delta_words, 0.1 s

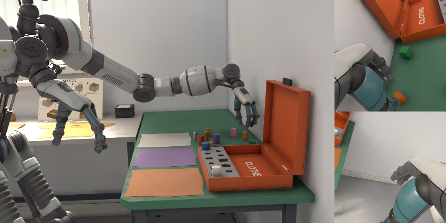R -242 238 913, 0 100 0, 91 0 -41, 119, tips 21 -14 152, 30 130 154, 6 130 155. L 350 370 1664, 0 100 -1, -49 1 87, 38, tips 21 -29 153, 30 -87 155, 5 -87 154. Camera 461, -1 18 98, 100 4 0

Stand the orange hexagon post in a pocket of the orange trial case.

R right 0t500500500 L right 1 down 7 tipaway 0 open 1t500500500i500500500m500500500
